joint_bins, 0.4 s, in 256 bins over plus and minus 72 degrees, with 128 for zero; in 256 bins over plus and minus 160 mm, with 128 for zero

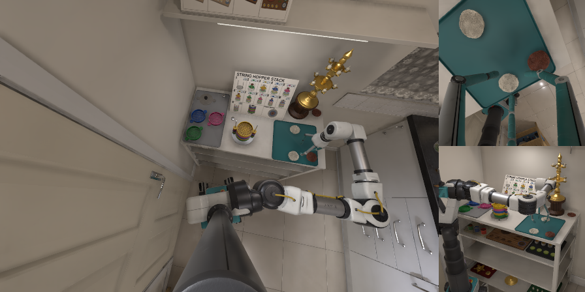R joints 96 115 -95 101 -93 89 -22, 250 -623 98, 0 0 -100, -99 -15 0, 67, tips 0 -40 199, 35 20 199, -35 20 200. Torso joints 384. Base. Camera 43 -21 1022, 33 -5 -94, -17 -99 -1

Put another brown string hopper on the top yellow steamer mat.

126 130 127 124 129 125 100 118 128 126 128 130 129 128 126 129 128 125 128 128 128
